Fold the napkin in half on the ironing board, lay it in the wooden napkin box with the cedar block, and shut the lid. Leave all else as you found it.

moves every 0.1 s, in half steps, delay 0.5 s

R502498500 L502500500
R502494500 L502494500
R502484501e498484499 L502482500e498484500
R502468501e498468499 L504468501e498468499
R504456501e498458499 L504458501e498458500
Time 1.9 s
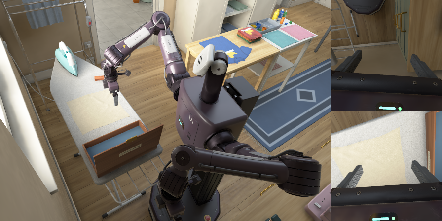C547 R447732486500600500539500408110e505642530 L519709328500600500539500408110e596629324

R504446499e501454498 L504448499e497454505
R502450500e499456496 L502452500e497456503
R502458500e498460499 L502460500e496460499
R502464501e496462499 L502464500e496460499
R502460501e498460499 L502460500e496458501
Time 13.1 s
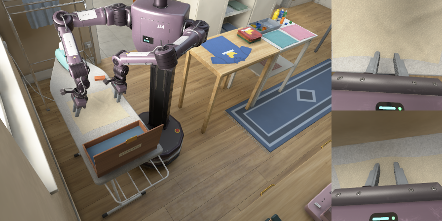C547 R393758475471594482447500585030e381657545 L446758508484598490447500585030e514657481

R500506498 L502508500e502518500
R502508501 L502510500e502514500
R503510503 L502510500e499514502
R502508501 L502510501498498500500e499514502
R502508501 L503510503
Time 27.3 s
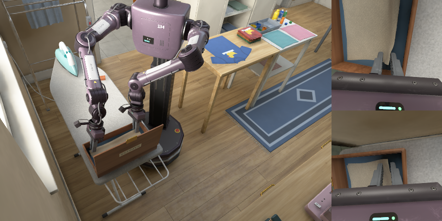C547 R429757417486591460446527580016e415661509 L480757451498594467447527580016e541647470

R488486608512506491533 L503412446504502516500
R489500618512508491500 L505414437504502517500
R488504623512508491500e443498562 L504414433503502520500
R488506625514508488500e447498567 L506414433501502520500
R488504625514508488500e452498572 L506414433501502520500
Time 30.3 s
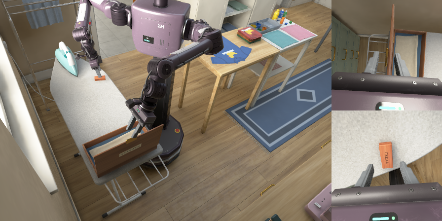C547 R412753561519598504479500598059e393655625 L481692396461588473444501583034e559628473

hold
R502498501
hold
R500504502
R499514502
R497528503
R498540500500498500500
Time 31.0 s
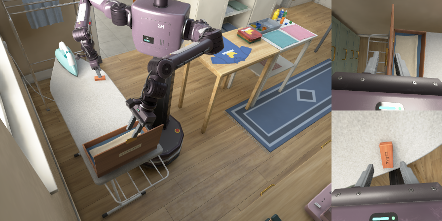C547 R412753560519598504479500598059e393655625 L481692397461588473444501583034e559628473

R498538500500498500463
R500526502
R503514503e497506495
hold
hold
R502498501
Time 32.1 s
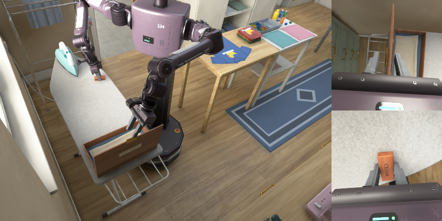C547 R411763561519598504478500598029e389656620 L481692397461588473444501583034e559628473

hold
R502486500
R503470495
R509448479
R518432458
R526432432500504500500
R533440409500508500500
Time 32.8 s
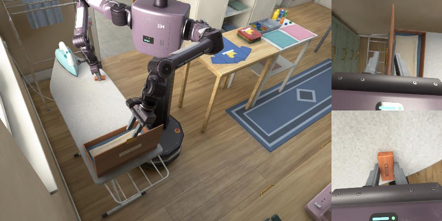C547 R411763561520598505478500598029e389656620 L481692397461588473444501583034e559628473

R537460394500516500500
R539478385500524500500
R540490382500530500500
R542496382498534500500
R545500383498536500500
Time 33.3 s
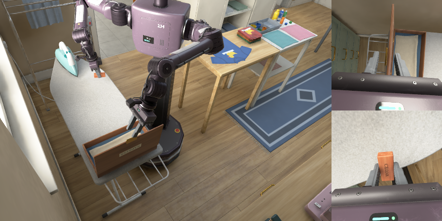C547 R415747549519598504480500598029e383657611 L481692397461588473444501583034e559628473

R543500384498536500500e503496371
R542498382498536500500
R542498380498534500500
R542500382500534498500
R540498381498536499500
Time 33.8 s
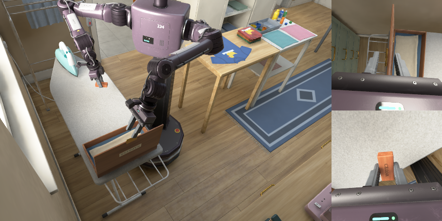C547 R425743516519598499506500600029e375658574 L481692396461588473444501583034e560628473

R540500382498536500500e552500394
R540500382499534502500e563502397
R540498381499534502500e571508404
R540498382498534500500e578508410
R538498383498534500500e588508416
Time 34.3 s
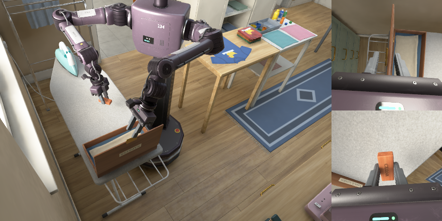C547 R436744483519598493539499592029e382658543 L481692396461588473444501583034e560628473

R537500385498534500500e598506424
R535510394498532500500e608512429
R530518408498528500500
R521538437498518500500
R512556464498508500500
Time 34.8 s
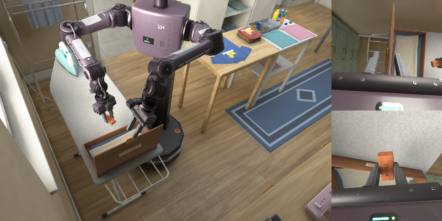C547 R447744449515598487567500574029e402659518 L481692396461588473444501583034e560628473

R502556485498504500500
R498548499
R497532505
R497516505500498500517
hold
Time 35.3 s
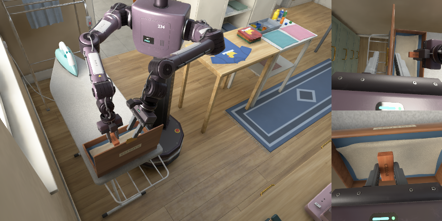C547 R456751424512598484583499556029e427665504 L482692396461588473444500583034e560628473

R500500506
hold
hold
hold
hold
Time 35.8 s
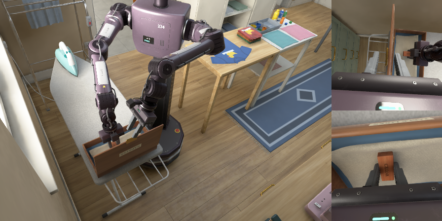C547 R457761422512598484583500556029e432669503 L481692396461588473444501583034e560628473

hold
hold
hold
R496498509
hold
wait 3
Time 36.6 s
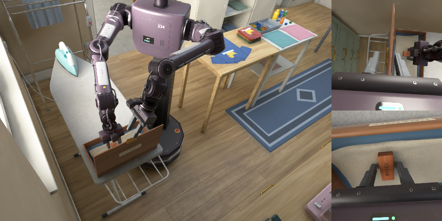C547 R457761422511598484583500556046e432669503 L482692396461588473444501583034e560628473

R500486508
R498468509
R495442512
R486424520
R468420535 L499506504
R447430551e423462532 L499516504
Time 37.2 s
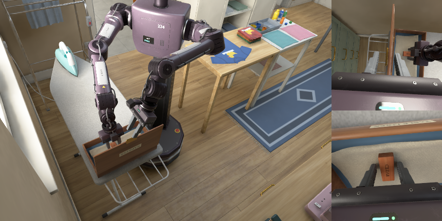C547 R456760423511598484583500556046e430669504 L482692396461588473444501583034e560628473

R425452564e412470545 L498528507
R410472574 L494536510
R400480579 L490532517498500500500
R400482577500500500500 L483520529496500499500
R402484578 L474510544493500496500
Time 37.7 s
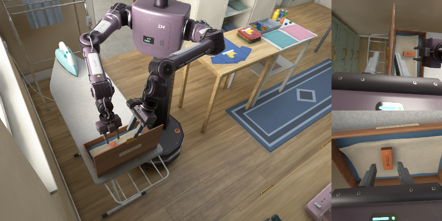C547 R451743428511598483583500556046e414659509 L482693396461588473444501583034e560629473

R403486580 L465502558490500494500
R403492582e448492581 L456504571490500492500e478484503
R405496582 L453508576487500491500
R406498584 L451518576485500489500
R408500583 L451526576485500489500
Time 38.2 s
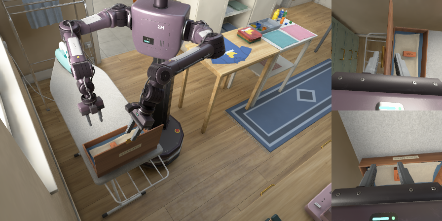C547 R426736448511598483583501556046e389656531 L478701401461587471444503583034e562631472

R410498578 L451536574485502489500
R419498572 L456544571485500489500
R441498554 L461552566485500489500
R464498536 L464560561485500489500
R484498517 L469566555485500489500
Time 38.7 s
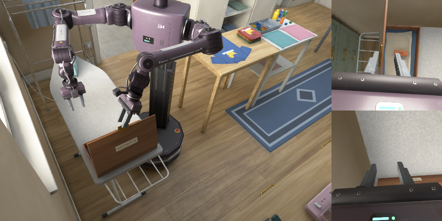C547 R399734470511598483583500556046e377656557 L466704420469586460445518582034e555627474

L471572549485500489500
L475578541483500490500
L480580536483500492500
R503498503 L485574531485500491500e439562520
L489564523488500493500e455576511
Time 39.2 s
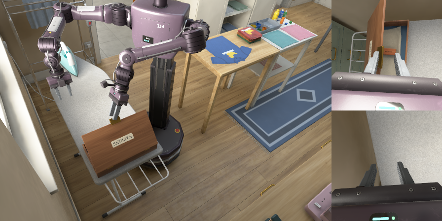C547 R381734485511598483583500556046e375656570 L453718438478582448448535578034e535632475

L496552516490500494500e475572506
Re500496492 L500540508493500496500e483558504
L501526504495500497500e490542502
L503518503497500497500e493530504
L503510503e498522499
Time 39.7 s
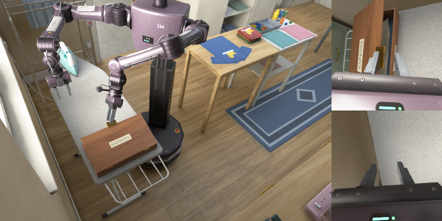C547 R381734485511598483583500556046e375656570 L446740448485575436452551571034e517647480

L500504502e502520500
L502504501e505520497
L504502501e506518499
L504502501e500508500
L502502501e496502501
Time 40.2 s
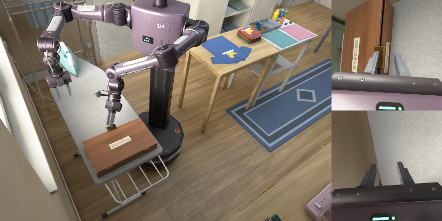C547 R381734485511598483583500556046e375655570 L446749449488573432454557569034e515658481

L502502501e497504503
L503502503
hold
L502500501
hold
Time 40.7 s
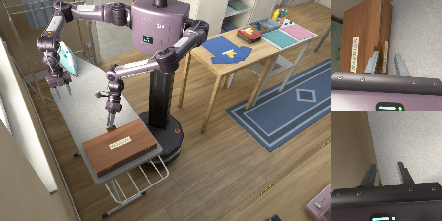C547 R381734485511598483583500556046e375655570 L446750449488573432454557569034e516661480

hold
hold
hold
R504498501
R506498499
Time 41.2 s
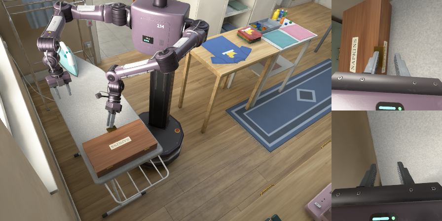C547 R381734485511598483583500556046e375655570 L446751450488573432454557569034e516661480

R505498497
hold
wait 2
L503492505
L505482511
L507466521503500503500
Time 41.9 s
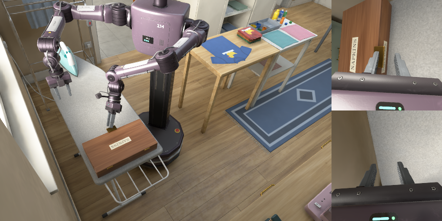C547 R382734484511598483583500556046e375655569 L446751449488573432454557569034e516661480

L510452531506500507500
L515436544513500509500
L517424551520500514500e537436482
L520420553524500514500e539406490
L520424553524500514500e540408496
L515442544519500512500e534440497
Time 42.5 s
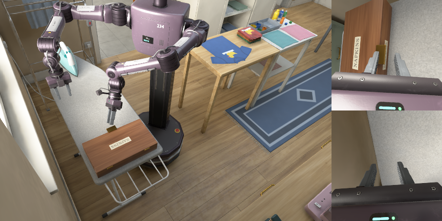C547 R382734484511598483583500556046e375655569 L446744454486574434453554570034e519658478

L509462529512500507500
L505482513507500504500
hold
hold
hold
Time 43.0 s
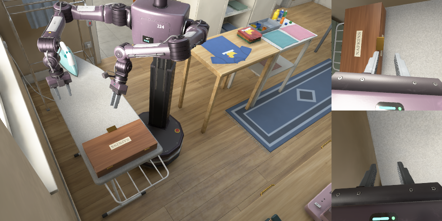C547 R382734484511598483583500556046e375655569 L451725467476582449448533578034e530638475

hold
hold
hold
hold
hold
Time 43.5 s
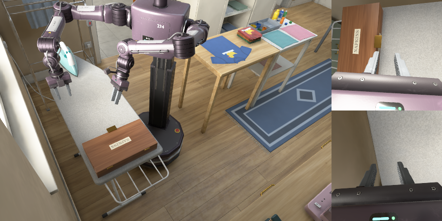C547 R382734484511598483583500556046e375655569 L451723468474584452447530579034e532637475

hold
hold
hold
hold
hold
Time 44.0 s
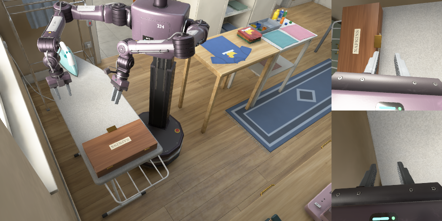C547 R382734484511598483583500556046e375655569 L451723468474584452447530579034e532637475

hold
hold
hold
hold
hold
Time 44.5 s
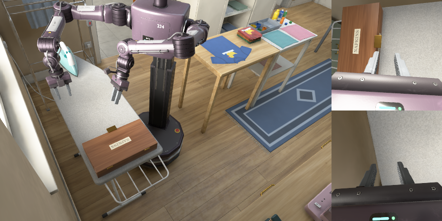C547 R382734484511598483583500556046e375655569 L451723468474584452447530579034e532637475

done
